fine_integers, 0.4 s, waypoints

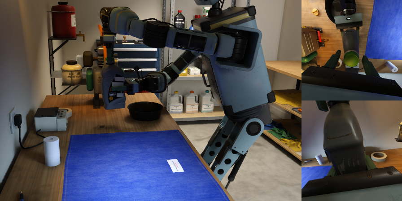R 576 71 968, 94 33 -2, 33 -94 2, 55. L 582 75 1104, -1 0 -100, 1 100 0, 66. Base. Camera 413 1581 1353, -2 -96 -29, -100 1 2
57593,7149,96826,-20622,-3704,-20362,5549,58229,7457,110360,-131,-31357,35,6567,0,0,0

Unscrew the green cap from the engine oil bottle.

57553,7167,97040,-20576,-3702,-20404,4996,58167,7463,110407,-136,-31358,37,2567,10,-9,0
